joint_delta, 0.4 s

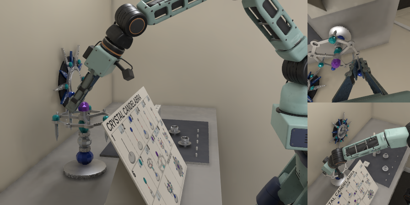R joints -27 41 4 74 -31 38 -131, 703 299 1037, 57 1 -82, -1 100 1, 9. Torso joints 353. Base. Camera 338 1184 1268, 15 -96 -23, -99 -16 2

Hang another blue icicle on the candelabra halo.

R502497503498502506496498 B500500500
